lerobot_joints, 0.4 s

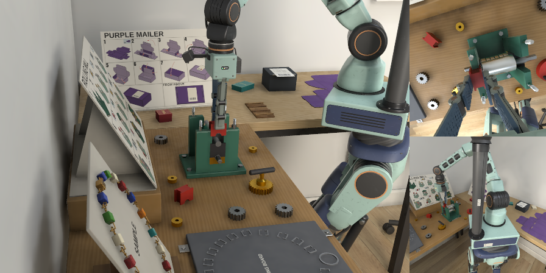R joints -11 37 53 105 -36 56 42, 332 369 166, 0 0 -100, 60 -80 0, 23. Torso joints 388. Base. Camera -116 1446 633, 37 -83 -41, -91 -42 3
{"j1.pos": -10.7, "j2.pos": 37.2, "j3.pos": 53.3, "j4.pos": 104.9, "j5.pos": -35.6, "j6.pos": 56.4, "j7.pos": 42.4, "grip.pos": 17, "t1.pos": 387.8, "forward.pos": 0.0, "left.pos": 0.0, "turn_left.pos": 0.0}

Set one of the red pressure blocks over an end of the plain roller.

{"j1.pos": -12.0, "j2.pos": 39.2, "j3.pos": 51.7, "j4.pos": 106.1, "j5.pos": -38.4, "j6.pos": 53.7, "j7.pos": 44.6, "grip.pos": 0, "t1.pos": 388.5, "forward.pos": -0.3, "left.pos": 0.1, "turn_left.pos": 0.0}
